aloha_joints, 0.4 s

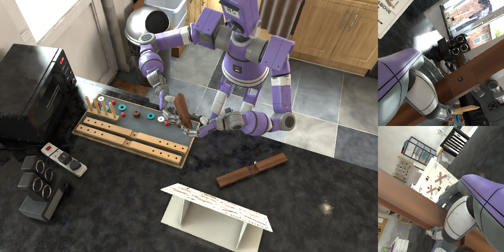R joints 88 58 -64 109 102 -20 80, 549 -61 260, -1 100 0, 97 0 -26, 39, tips 15 21 124, 24 75 125, 6 75 125, -10 43 55. L joints 58 31 -38 111 59 -35 93, 531 -43 183, 0 -100 -1, -97 0 24, 48, tips 15 -15 124, 21 -79 126, 4 -78 125, -13 -79 122. Torso joints 463. Base. Camera 1248 362 1345, -50 -27 -82, -49 87 1
[1.015, 0.545, -0.663, 1.940, 1.026, -0.611, 1.627, 0.50, 0.015, -0.015, 0.124, 0.021, -0.079, 0.126, 0.004, -0.078, 0.125, -0.013, -0.079, 0.122, 1.544, 1.020, -1.110, 1.900, 1.784, -0.349, 1.397, 0.40, 0.015, 0.021, 0.124, 0.024, 0.075, 0.125, 0.006, 0.075, 0.125, -0.010, 0.043, 0.055, 0.463, 0.000, 0.000, 0.000]

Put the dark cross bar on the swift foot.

[1.015, 0.545, -0.663, 1.941, 1.026, -0.611, 1.627, 0.41, 0.015, -0.016, 0.124, 0.021, -0.070, 0.126, 0.004, -0.074, 0.125, -0.013, -0.070, 0.122, 1.544, 1.020, -1.110, 1.901, 1.784, -0.349, 1.398, 0.25, 0.021, 0.061, 0.108, 0.022, 0.052, 0.119, 0.005, 0.056, 0.119, -0.010, 0.044, 0.055, 0.463, 0.000, 0.000, 0.000]
